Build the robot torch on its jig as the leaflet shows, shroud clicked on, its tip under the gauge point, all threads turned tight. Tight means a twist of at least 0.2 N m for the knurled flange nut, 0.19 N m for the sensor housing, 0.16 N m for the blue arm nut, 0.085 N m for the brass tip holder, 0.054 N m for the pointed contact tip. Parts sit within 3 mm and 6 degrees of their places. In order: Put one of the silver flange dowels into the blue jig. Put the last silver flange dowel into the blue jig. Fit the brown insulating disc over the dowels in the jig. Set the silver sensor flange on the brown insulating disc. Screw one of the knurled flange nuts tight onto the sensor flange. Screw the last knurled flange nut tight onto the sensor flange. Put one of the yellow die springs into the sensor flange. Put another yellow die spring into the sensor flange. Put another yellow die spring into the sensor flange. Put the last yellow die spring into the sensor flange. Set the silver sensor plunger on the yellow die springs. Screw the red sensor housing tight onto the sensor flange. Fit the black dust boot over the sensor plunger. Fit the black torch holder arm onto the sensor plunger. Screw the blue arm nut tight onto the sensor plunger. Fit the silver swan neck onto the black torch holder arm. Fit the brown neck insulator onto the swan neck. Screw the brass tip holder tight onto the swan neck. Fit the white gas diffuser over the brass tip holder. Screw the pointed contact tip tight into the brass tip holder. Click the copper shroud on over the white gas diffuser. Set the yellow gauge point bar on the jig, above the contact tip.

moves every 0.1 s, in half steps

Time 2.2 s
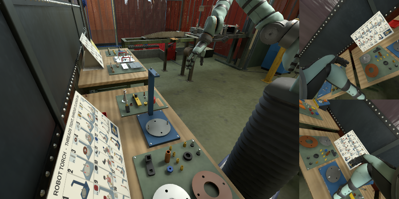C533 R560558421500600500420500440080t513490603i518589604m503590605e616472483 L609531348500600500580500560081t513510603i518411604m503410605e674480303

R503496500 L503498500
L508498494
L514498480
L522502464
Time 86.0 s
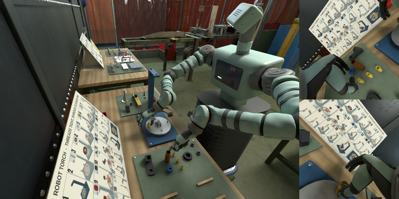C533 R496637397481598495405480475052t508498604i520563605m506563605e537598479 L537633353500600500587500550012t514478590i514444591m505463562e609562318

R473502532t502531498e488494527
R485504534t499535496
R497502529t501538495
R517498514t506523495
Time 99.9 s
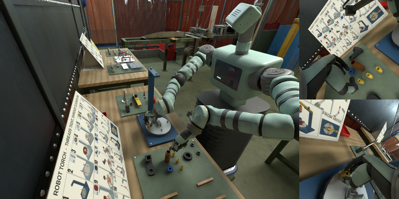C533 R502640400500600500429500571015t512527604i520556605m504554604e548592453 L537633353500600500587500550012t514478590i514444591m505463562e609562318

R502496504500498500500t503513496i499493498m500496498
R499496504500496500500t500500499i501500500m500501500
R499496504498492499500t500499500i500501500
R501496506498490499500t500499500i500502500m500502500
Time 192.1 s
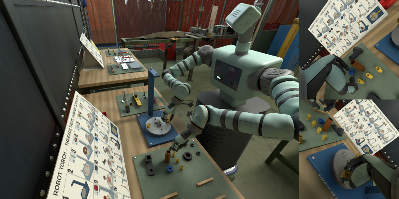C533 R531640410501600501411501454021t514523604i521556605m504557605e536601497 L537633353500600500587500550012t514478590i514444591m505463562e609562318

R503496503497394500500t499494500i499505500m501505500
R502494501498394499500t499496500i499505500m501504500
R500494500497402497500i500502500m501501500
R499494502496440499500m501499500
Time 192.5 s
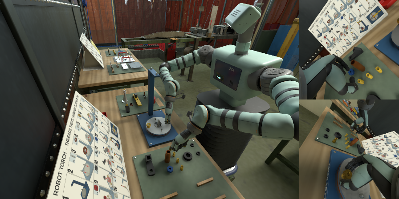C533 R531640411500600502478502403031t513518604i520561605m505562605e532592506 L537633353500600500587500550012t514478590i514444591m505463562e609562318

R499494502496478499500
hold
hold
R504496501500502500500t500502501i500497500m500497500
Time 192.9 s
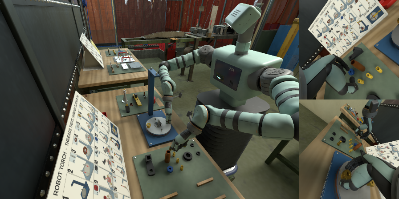C533 R531640411501600500487500401031t513518604i520561605m505561605e531591507 L537633353500600500587500550012t514478590i514444591m505463562e609562318

R503496500500504500500t500504501i500495500m500495500
R502498501500504500500t500504500i500495500m500495500
R502498501500504500500t500506500i500495500m500495500
R502496501500506500500t500505500i500495500m500499500
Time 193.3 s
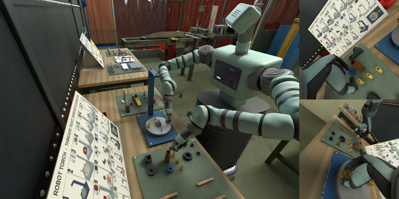C533 R531640411501600500485501401023t513521605i520557605m505557606e531591507 L537633353500600500587500550012t514478590i514444591m505463562e609562318

R502496501500508500500t499500500i500494500
R503498503500524500500t500499500i499494500
R500498503500542500500t501513496i499495498m500493497
R500498503500552500500t503524492i498491496m499488495
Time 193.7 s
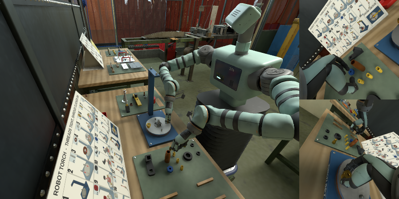C533 R531640410501600500466501406020t512522605i521552606m505557606e532593506 L537633353500600500587500550012t514478590i514444591m505463562e609562318

R500498503499552502500t504532486i497486493m499484493
R500496503500552503500t503527489i497486495m499485494
R500496503502552501500t501520493i498490497m500488496
R497496503500552500500t500521492i498489496m500486495
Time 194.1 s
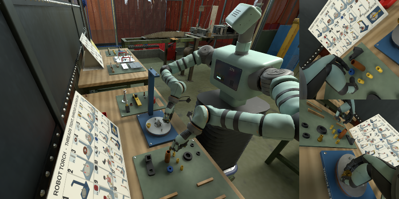C533 R531640410501600500436501424015t515526604i520552605m505556605e534598501 L537633353500600500587500550012t514478590i514444591m505463562e609562318

R499496504500552500500t500524490i497487495m500485494
R501496506502552501500t499522491i497489495m500486494
R501496506502552501500t499524490i497487495m500485493e509514458
R501496506500552500500t500527488i497486494m499483492
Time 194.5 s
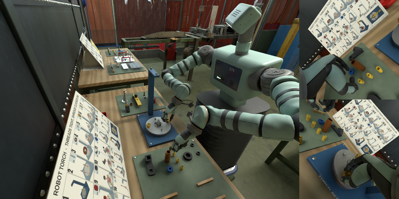C533 R531640410501600500409500459015t515526604i521552605m505556605e536602493 L537634353500600500587500550012t514478590i514444591m505463562e609562318

R501496506500548500500
R501496506502530501500i497485495
Rt499527488
R502496507501502498500
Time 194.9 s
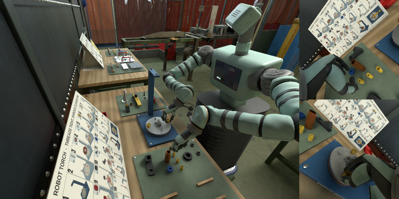C533 R531640410500600500402500481014t515527604i521551605m503556605e538605488 L537634353500600500587500550012t514478590i514444591m505463562e609562318

hold
hold
R502496504500500500500
Rt498527488m501483493
hold
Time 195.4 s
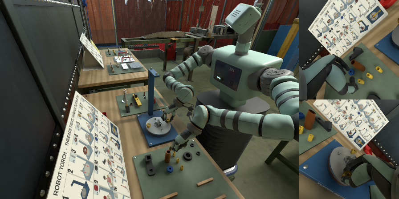C533 R531640410500600500402500482014t514526604i521550605m504556605e538605487 L537634353500600500587500550012t514478590i514444591m505463562e609562318

hold
R502496507500496500500t498524490i497490495m500485493
R502496510501492498500t499510497i499496499m500493498
R502496510501490498500t501500500i500501500m499500500
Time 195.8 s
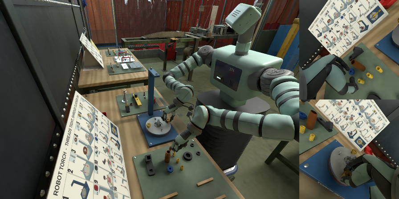C533 R531640410500600500402500480015t514526604i521551605m504557606e538604488 L537634353500600500587500550012t514478590i514444591m505463562e609562318

R501496508500482500500t500499500m500501500
R501498508501448498500t500498500i500501500m500501500
R501498506501414498500t499498499i499501499m500502499
R502498504498398499500t498496499i499503499m500504499
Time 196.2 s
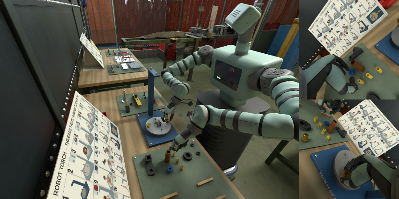C533 R531640411500600501422501438021t515523604i521555606m504559606e535601497 L537633353500600500587500550012t514478590i514444591m505463562e609562318

R503498503497396497500t498493500i500507499m500506499
R502496501498396499500t499495500i499508499m501503500
R502494501496402499500t499497501i499506500m501500500
R500492500496440499500i499501500m501498500
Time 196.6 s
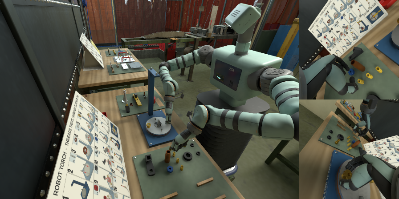C533 R531640411500600501482501402032t513518604i520563605m505562605e531592507 L537633353500600500587500550012t514478590i514444591m505463562e609562318

R497494500496480499500
hold
hold
Rt500504499i500499500m500498500
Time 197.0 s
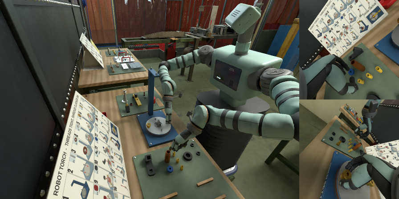C533 R531640411500600500487500401031t513517605i520561605m505561605e531591507 L537633353500600500587500550012t514478590i514444591m505463562e609562318

R503496503501502498500t500506499i500496500m500495500
R503498503501504498500t500505500
R503498500500506500500t500504500i500496500m500495500
Rt500503500i500497500m500495500
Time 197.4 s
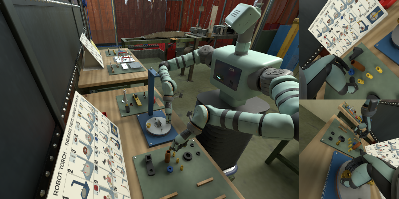C533 R531640411501600500483500401022t513522604i520557605m505556605e531591507 L537633353500600500587500550012t514478590i514444591m505463562e609562318

R502496501500508500500t500499500i500497500m500501500
R503496503500526500500i500497501
R503498503502542501500i500497501
R502498501502550501500i500496500
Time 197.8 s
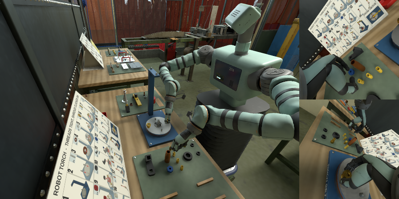C533 R531640411501600501461501408022t513522604i520554606m505558605e532593506 L537633353500600500587500550012t514478590i514444591m505463562e609562318

R502496501499552502500i500497500
R500496503499552502500t501512497i499494498m500494498
R500498503500552500500t502521493i498490496m500490496
R500498503500552500500t502521493i498489496m500489496
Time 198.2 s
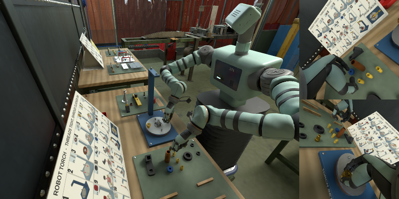C533 R531640410501600500428501430017t514525604i521552605m506557605e533597502 L537633353500600500587500550012t514478590i514444591m505463562e609562318

R500496503502552501500i498489496
R500496503502552501500t501520493i497488496m499489496e507512459
R499496504502552501500t501518493i497489496
R501496506500552500500t501520493
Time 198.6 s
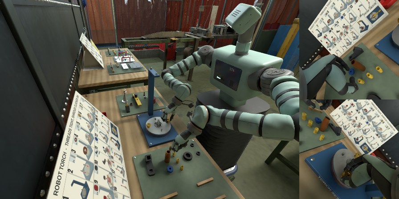C533 R531640410501600500409501459016t514526604i521552605m505557605e535601493 L537634353500600500587500550012t514478590i514444591m505463562e609562318

R501496506500548500500t501523491i497487495m500488495
R501496506502530501500t501525490i497485495m500486495
Rt501526488i497485494m500485494
hold
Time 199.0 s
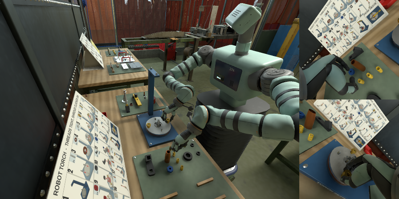C533 R531640410500600500402500482015t515526604i522551605m506556605e538604488 L537634353500600500587500550012t514478590i514444591m505463562e609562318

hold
R502496504500500500500
hold
R502496504
hold
R502496504500498500500t499516494i497492497m499491497
R501496506500494500500t500503500i499499500m500498500
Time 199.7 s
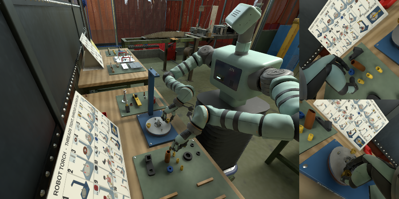C533 R531640410500600500402500482015t515526604i522551605m506557605e538604487 L537634353500600500587500550012t514478590i514444591m505463562e609562318

R502496507500492497500t500499500i500501500m500501500
R502498507500490497500t500499500i500501500m500502500
R501498506500474500500t500499499i500501499m500502499
R502498504500438500500t499498500i500501500m500502500
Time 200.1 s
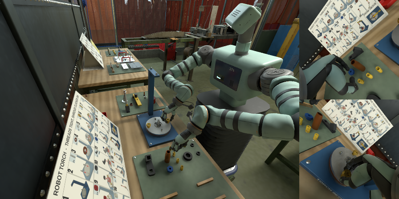C533 R531640410501600501406501465021t516523604i522555605m506559605e537603490 L537634353500600500587500550012t514478590i514444591m505463562e609562318

R502498504498408499500t498494500i500507500m500505500
R502496504498396499500t498494500i499508499
R503496503498394499500i498506499m500502500
R502496501497394497500t499498500i498502500m500498500
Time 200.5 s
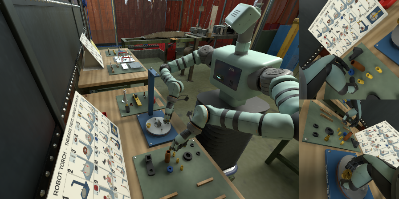C533 R531641411501600502457502410032t514518604i521562605m506563605e532595504 L537633353500600500587500550012t514478590i514444591m505463562e609562318

R500494500496412499500
R498492499494454501500
R500492500496486499500i500499500
hold
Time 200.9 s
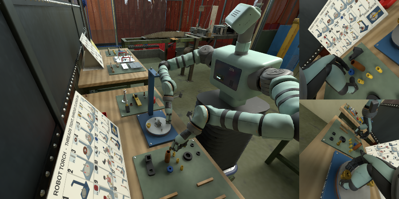C533 R531640411500600500486500401031t513517604i520561605m506561605e531590507 L537634353500600500587500550012t514478590i514444591m505463562e609562318

R502496501
Rt499504500i500496500m500496500
R502498501500502500500m500495500
Ri500496500m500495500
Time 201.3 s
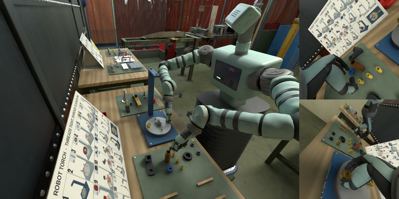C533 R531640411501600500486500401026t513520604i520559605m506558605e531591507 L537633353500600500587500550012t514478590i514444591m505463562e609562318

R503496503500504500500t500503500i500496500m500495500
R503496503500506500500t500503500i500496500m500495500
R502498501i500496500m500500499
R502498501500512500500t500503500i500495500m500500499
